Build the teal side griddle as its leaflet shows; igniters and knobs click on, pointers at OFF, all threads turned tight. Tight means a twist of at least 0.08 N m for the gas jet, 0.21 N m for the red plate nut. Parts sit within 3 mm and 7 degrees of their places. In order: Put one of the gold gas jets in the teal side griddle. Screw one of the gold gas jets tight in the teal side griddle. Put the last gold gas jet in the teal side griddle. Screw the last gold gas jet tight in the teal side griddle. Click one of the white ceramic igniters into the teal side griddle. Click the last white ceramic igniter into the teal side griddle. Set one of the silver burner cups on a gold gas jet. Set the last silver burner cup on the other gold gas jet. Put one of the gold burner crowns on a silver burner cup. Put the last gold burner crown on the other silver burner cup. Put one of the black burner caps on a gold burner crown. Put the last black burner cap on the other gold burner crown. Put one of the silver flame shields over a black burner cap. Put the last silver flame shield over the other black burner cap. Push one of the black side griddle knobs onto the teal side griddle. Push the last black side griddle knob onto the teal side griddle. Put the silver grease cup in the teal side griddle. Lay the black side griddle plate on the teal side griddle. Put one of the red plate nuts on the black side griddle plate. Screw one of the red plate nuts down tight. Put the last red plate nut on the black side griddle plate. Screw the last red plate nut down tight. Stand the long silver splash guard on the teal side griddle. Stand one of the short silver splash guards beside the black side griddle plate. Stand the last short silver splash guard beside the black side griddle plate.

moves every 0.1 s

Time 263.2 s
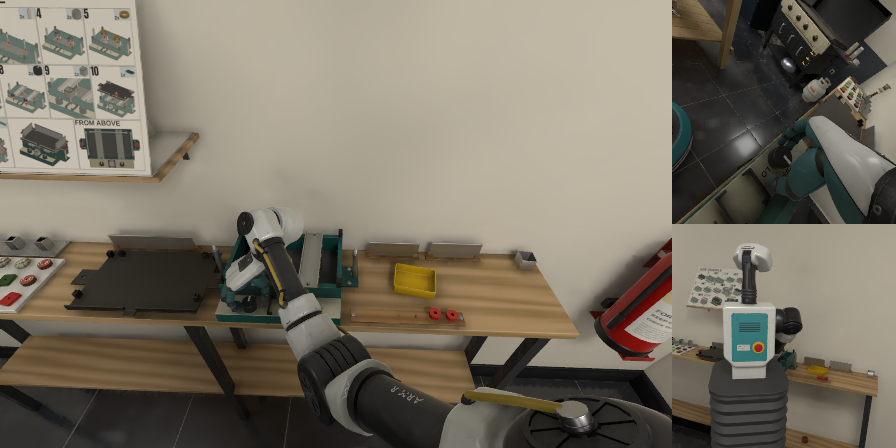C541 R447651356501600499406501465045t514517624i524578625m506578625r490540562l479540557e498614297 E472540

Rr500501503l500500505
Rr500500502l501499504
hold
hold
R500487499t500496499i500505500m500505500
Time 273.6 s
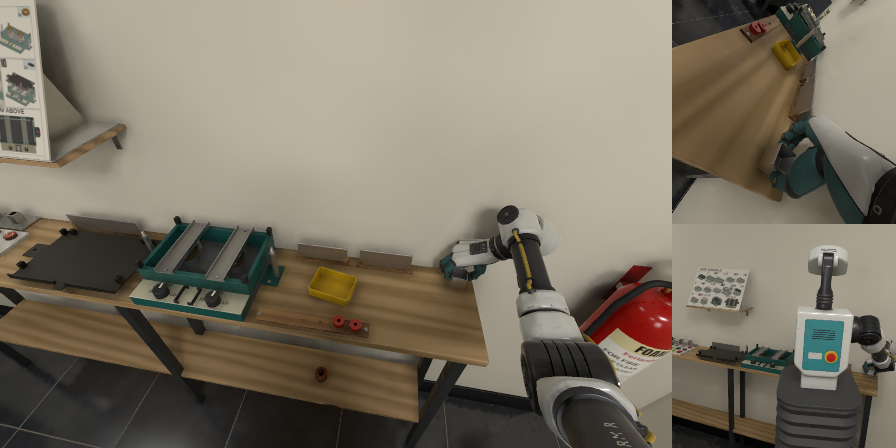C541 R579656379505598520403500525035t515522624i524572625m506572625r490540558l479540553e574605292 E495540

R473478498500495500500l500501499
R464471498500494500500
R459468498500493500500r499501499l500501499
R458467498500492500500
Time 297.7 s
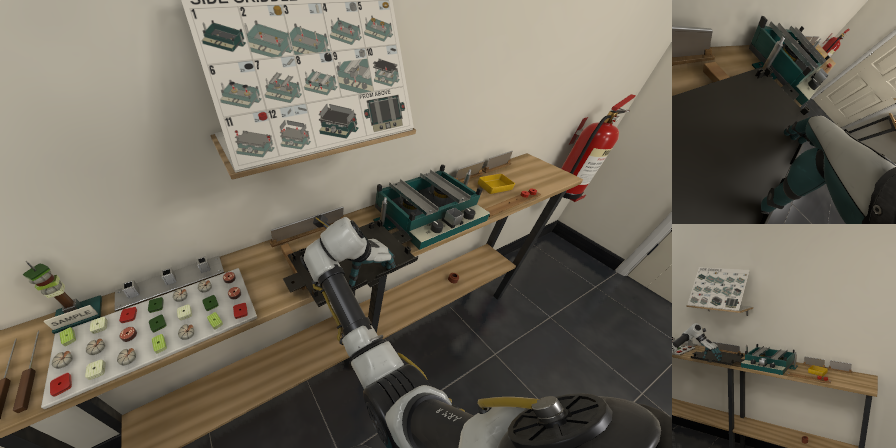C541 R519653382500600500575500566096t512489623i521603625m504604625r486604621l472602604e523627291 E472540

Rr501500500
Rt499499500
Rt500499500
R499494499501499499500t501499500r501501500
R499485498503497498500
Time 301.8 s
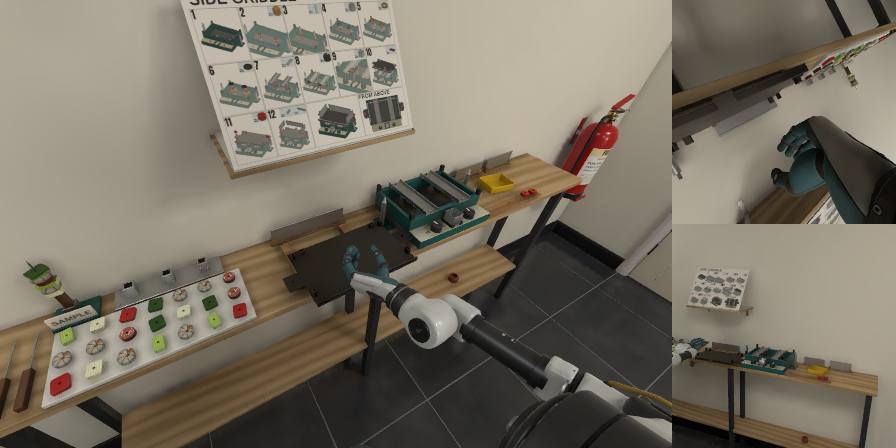C541 R515629372488482598412548498026t515526624i521567625m504567625r487568622l472570609e594608272 E472540

R516548475499483450500
R523543478499485454500
R528536482500486457500
R531529485500488461500
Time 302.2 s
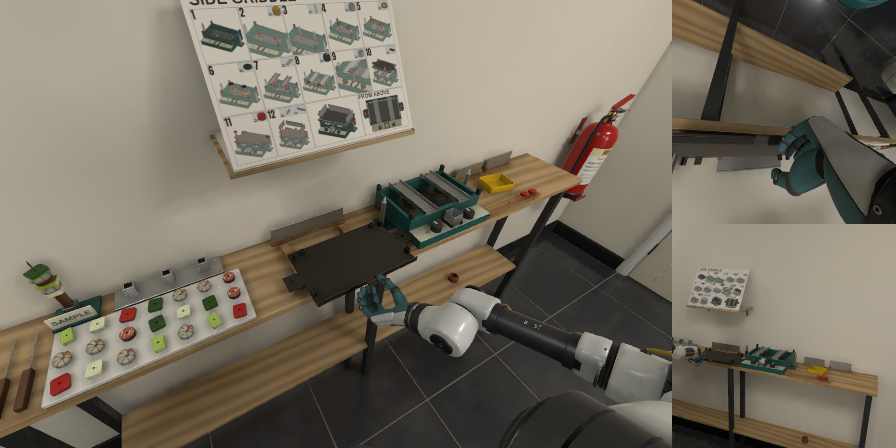C541 R524648363461498592459590485026t515526624i521567625m504567625r487568622l472570609e603593276 E472540

R531522489501490466500
R528517492501491471500
R525512495501492476500
R520508497501495481500
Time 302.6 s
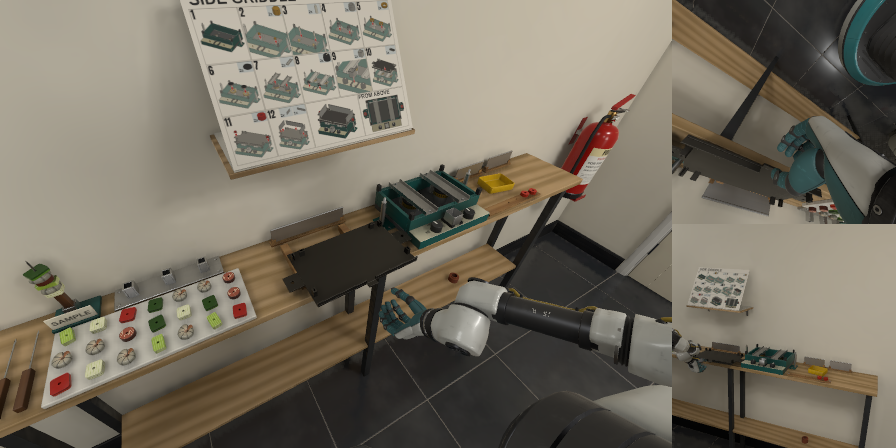C541 R535655360452513587498599484026t515526624i521567625m504567625r487568622l472570609e607581282 E472540

R514504498501497487500
R508502499501498492500
hold
hold
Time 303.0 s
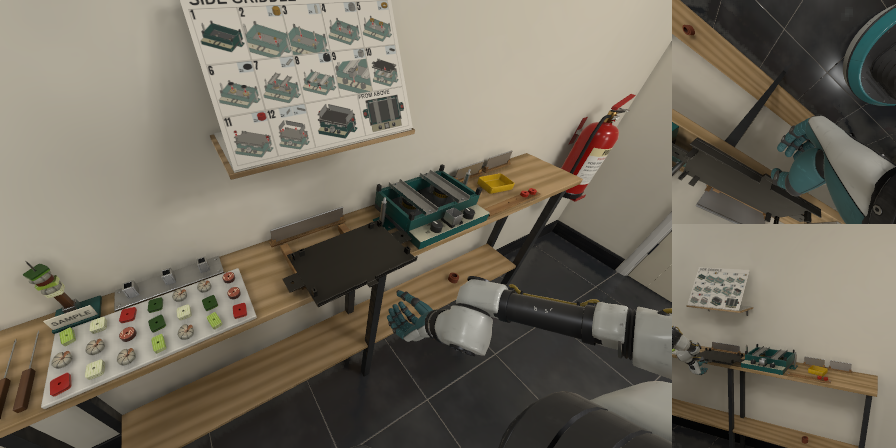C541 R538657360452517586508599485026t515526624i521567625m504567625r487568622l472570609e607578283 E472540

hold
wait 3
R498499500
hold
R499498500
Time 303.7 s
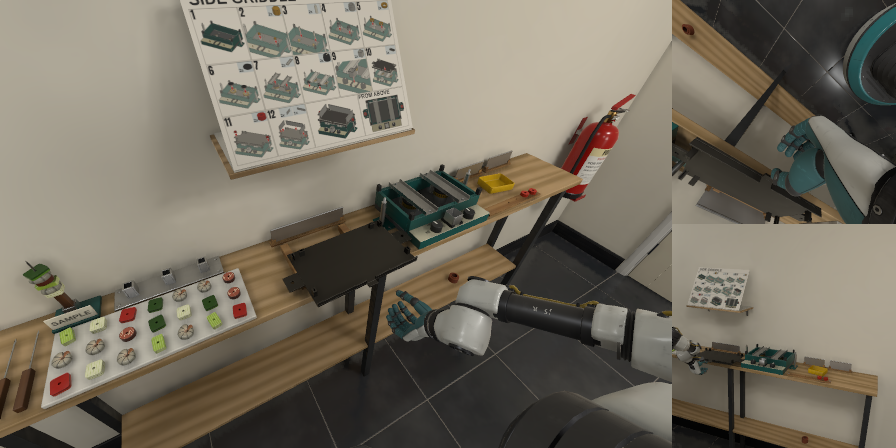C541 R538657360452517586508599485026t515526624i521567625m504567625r487568622l472570609e607579283 E472540

hold
hold
R493499512500500499500
R486499524
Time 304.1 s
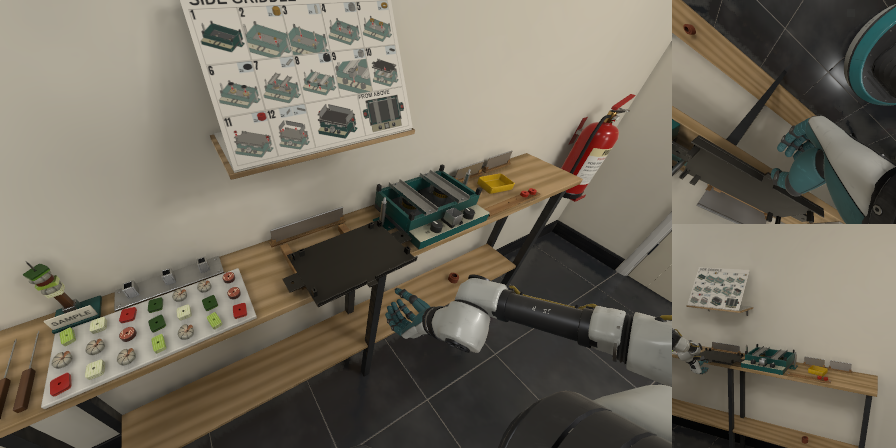C541 R537657363452518586509598485026t515526624i521567625m504567625r487568622l472570609e607581282 E472540

R481499531
R480499531
R481499530
R482499528
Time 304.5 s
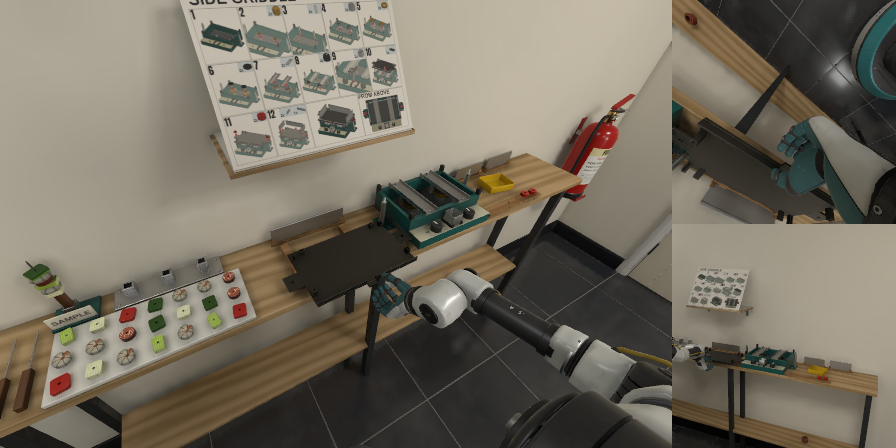C541 R530657376452518586509598485026t515526624i521567625m504567625r487568622l472570609e597601279 E472540

R482499527
R483499527
R485499525
R487499522t500504500i500495500m500495500r500495500l500495500
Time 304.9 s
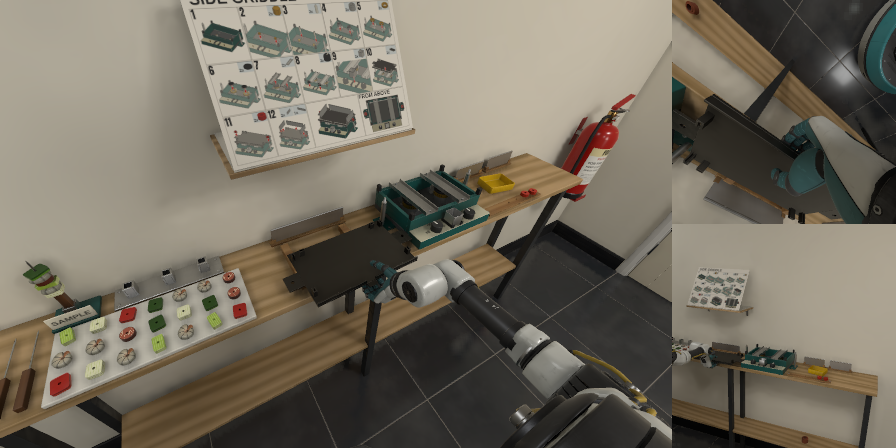C541 R524657386452517586509598485026t515527624i521567625m504567625r487567622l472570609e586611283 E472540

R491500514500500500500
R496501505t500504500i500495500m500495500r500495500l500494500
R499501499t500504500i500495500m500495500r500495500l500494500
R500501498i500495500m500495500r500495500l500494500
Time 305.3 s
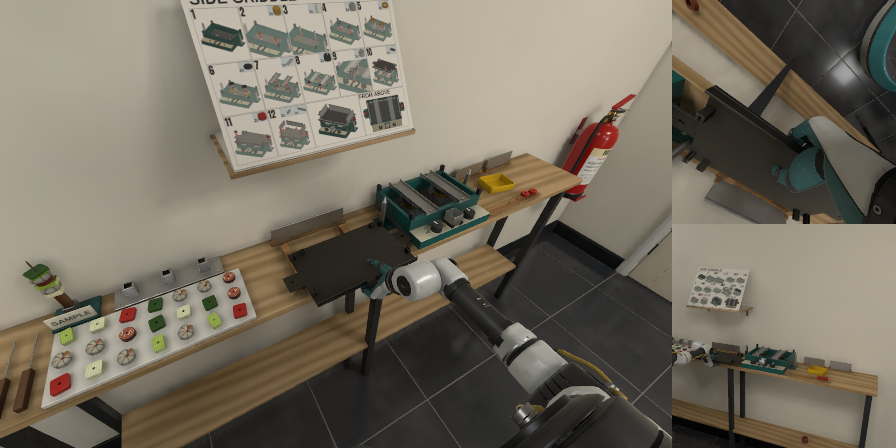C541 R522658389452518586509598485013t515532624i521560626m504560625r487560622l472562610e581614285 E472540

Rt500503500i500495500m500495500r500495500l501494500
Rt500504500i500494500m500495500r500495500l501494500
Rt500504500i500494500m500495500r500495500l500494500
Rt500504500i500494500m500494500r500494500l500499499
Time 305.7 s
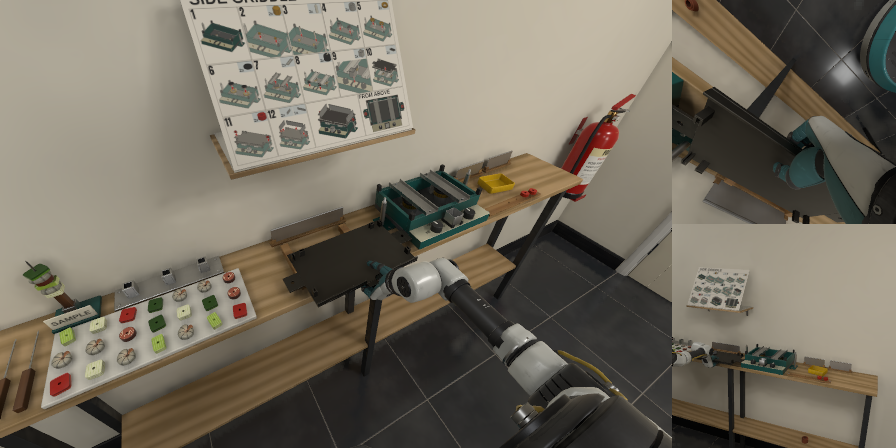C541 R523658389452518586509598485003t515536624i521554626m504554626r487554622l472556610e581614285 E472540

Rt500504500i500499499m500498499r500498500
R498497500t501510497i499493497m501497498r500497499l501498499
Rt504530486i498483492m501492495r501494497l500499500
Rt507544471i497473485m501486492r502491496l500498500
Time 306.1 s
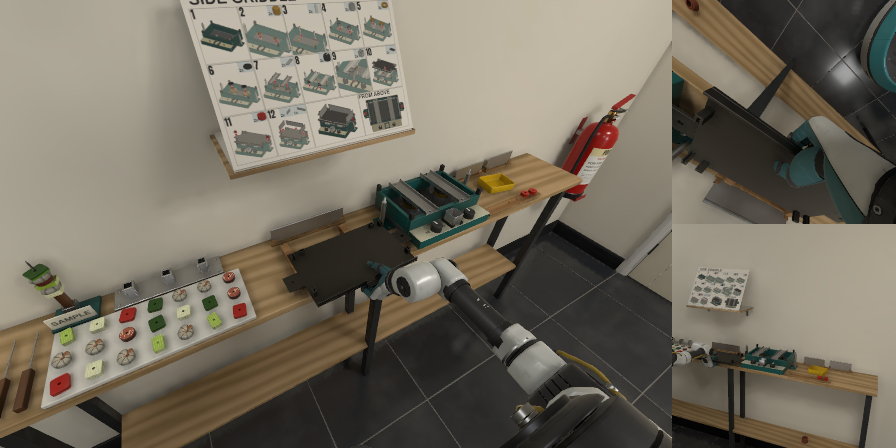C541 R522658389452518586509598485000t515539624i521553626m504553625r487554622l472556609e581614285 E472540

Rt508547467i497470483m501484491r502491496l500497499
Ri497469482m503483491l501496499
R499497499
R498492498t508546467
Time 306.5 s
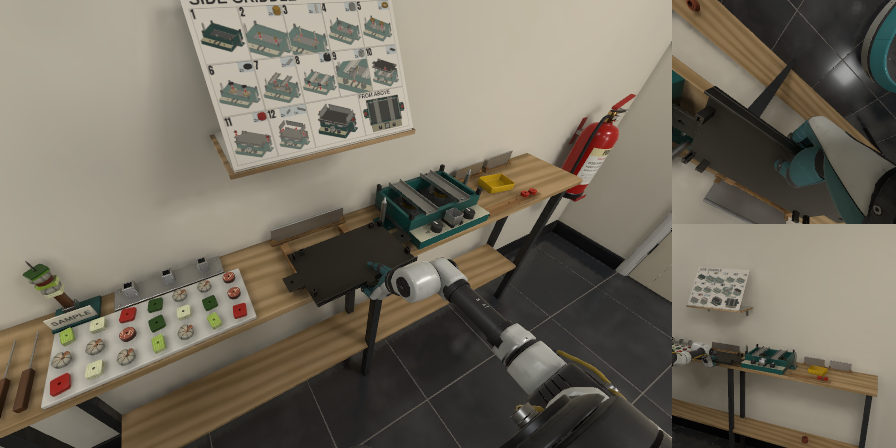C541 R522658389452518586509598485000t515540623i521552626m502553626r488554622l472556609e581614285 E472540

R497486498l501496499
R496480498
R496477498
R497469497
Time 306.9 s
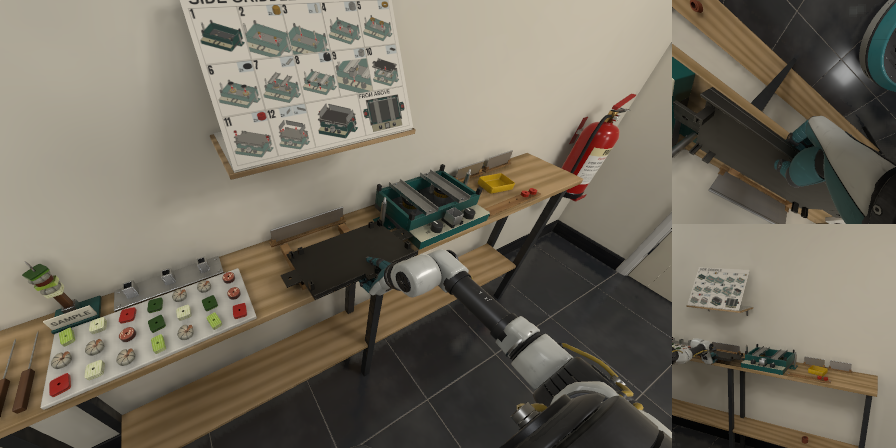C541 R521652388452518586510598485000t515540623i521553626m502553626r488553622l472554609e583612286 E472540

R497462498
R498456499500500502500
R497453502
R495453505503499503500m503483490r501491495l499499500
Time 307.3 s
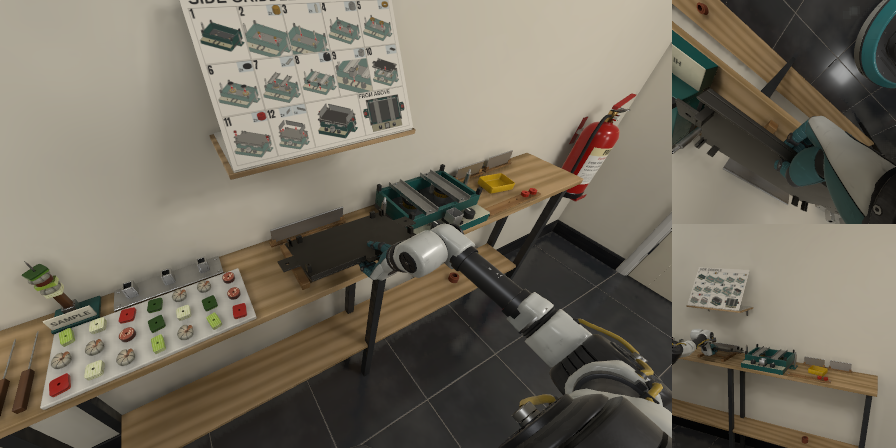C541 R521636388452519586509598484000t515540623i521553626m502553626r488553622l472553609e588604290 E472540

R493456509505499503500
R492463511506500503500
R493471510506500503500
R495482506
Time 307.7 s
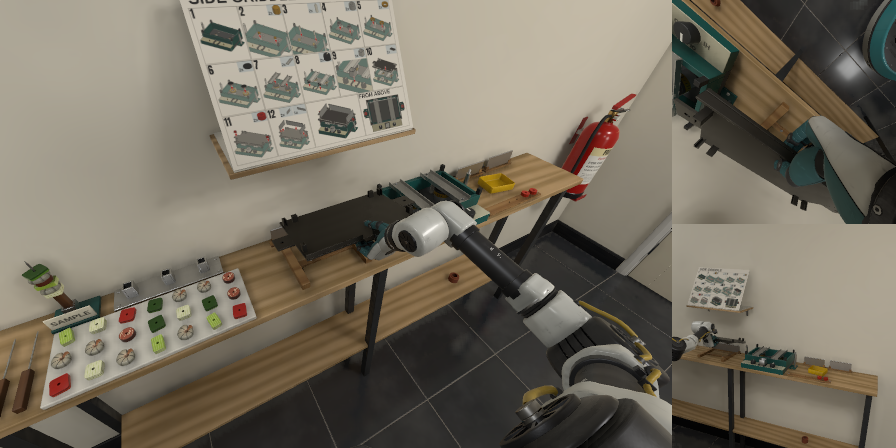C541 R518623393451513586507599489000t516540623i521553626m505553625r487553622l472553609e588601295 E472540

hold
R499496499r501492496l501498500
hold
R499496499502500502500
hold
